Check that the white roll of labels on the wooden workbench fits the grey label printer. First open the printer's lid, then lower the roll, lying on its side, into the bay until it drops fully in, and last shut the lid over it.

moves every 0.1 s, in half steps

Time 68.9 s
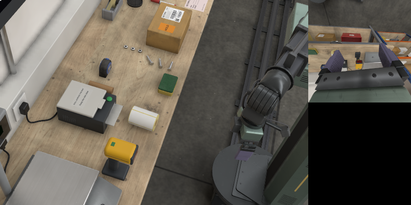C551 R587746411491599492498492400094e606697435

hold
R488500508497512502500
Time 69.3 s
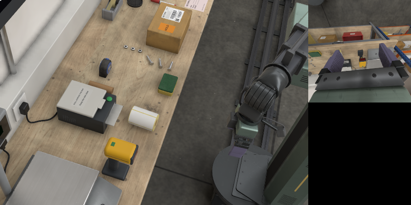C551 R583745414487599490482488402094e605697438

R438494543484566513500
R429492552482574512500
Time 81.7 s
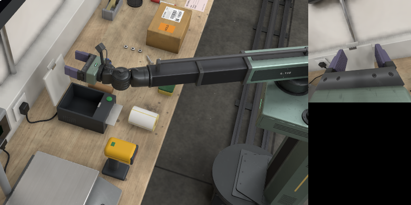C551 R451765503405498532532504595075e524767493

R586560537470502472500
R585568528466500470504
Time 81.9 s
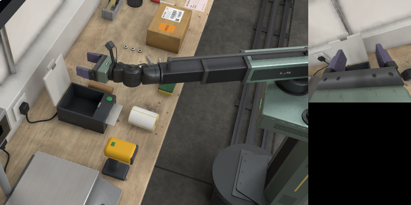C551 R460771508406509533533510594079e533767497

R588572517462496468500
R588572507456492466504
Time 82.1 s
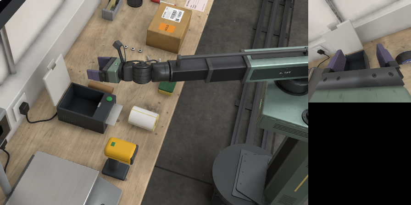C551 R470778510408524530535519592083e542767501

R582568497454488466500
R573564488454484466500
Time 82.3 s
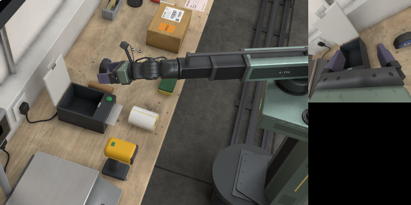C551 R482788510412543518534533588087e550767505

R569562485454484463500
R568558484457484461504
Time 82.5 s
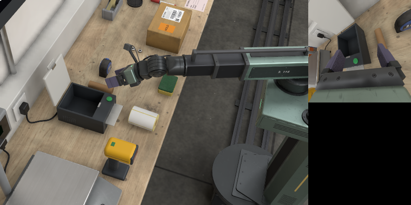C551 R490794509417556504534543584087e555767510

R569550478459480460500
R571542473461476459500
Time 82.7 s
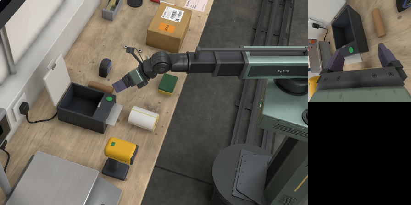C551 R498799506427567489535551579091e558767514

R571530465463470462500
R568516462461466466500
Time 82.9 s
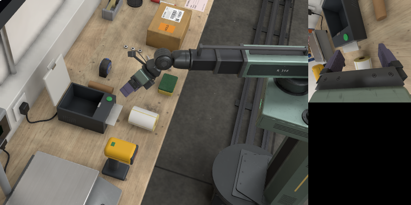C551 R505803503439574472534557575091e560767518

R566500462461464470500
R562488464463462477503
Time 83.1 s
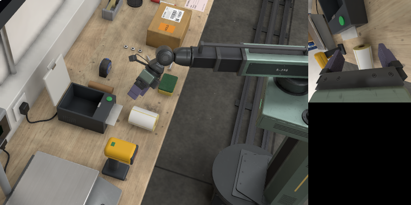C551 R513803498452574454531564570091e562767521

R554480469466466484500
R542478477472472490500
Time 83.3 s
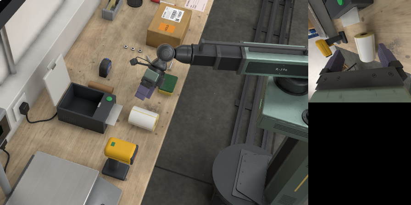C551 R519801495463570439526571565092e563767525

R528482484478478493500
R516486492485484495500
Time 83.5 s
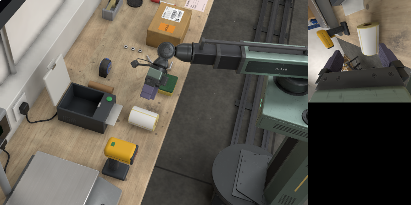C551 R523798493470565430523576561094e563767526

R508492497
R503496498497496499500
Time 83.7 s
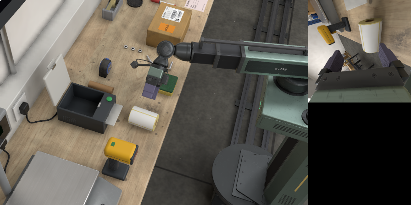C551 R524797493473563427521578560094e562767527

R501498497499498498500
hold
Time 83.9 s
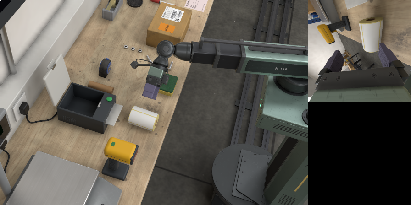C551 R524797492474563427521578559094e562767527

hold
hold
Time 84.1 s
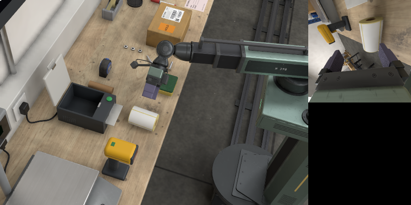C551 R524797492474563427521578559094e562767527

R496520491514500496500
R492538481529500490500
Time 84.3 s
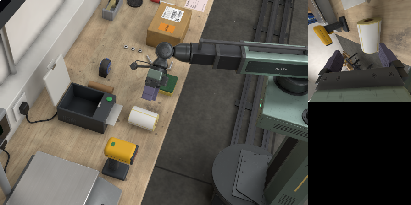C551 R524800491476569431523573565094e561767525

R490548473539500486500
R491550472542502484500
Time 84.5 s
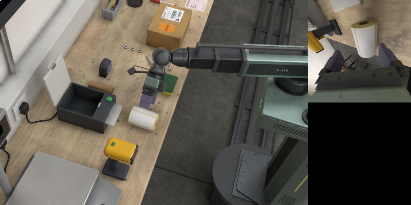C551 R522805488480579443527561575094e558767519

R491544472542502484500
R492534477537500487500
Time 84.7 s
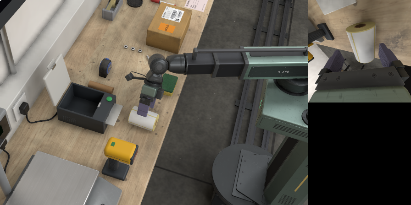C551 R521810485484588456530547583094e555767511

R493522483528500491500
R497512488520500494500
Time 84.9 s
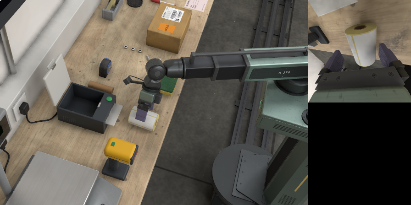C551 R521812483487593464531538587094e553767505

R498506494511500495500
hold
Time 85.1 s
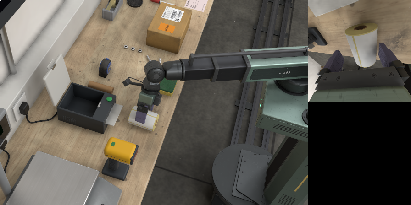C551 R521812483488594468532534588094e551766503

R500502500
R500500500500500500500
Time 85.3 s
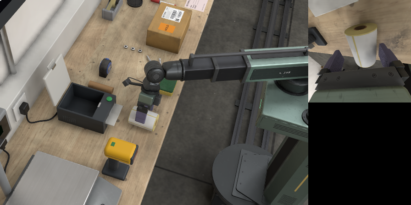C551 R521812483488594468532535588094e551767503

R500500500
hold
R500502500
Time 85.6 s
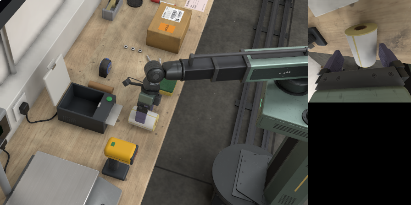C551 R521812483488594468532534588094e551767503

R500512500e500512500
R500526500e500526500
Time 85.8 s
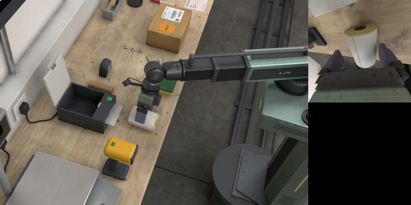C551 R521813483488594468532534588094e551768503

R500538500e500538500
R500540500e500538500
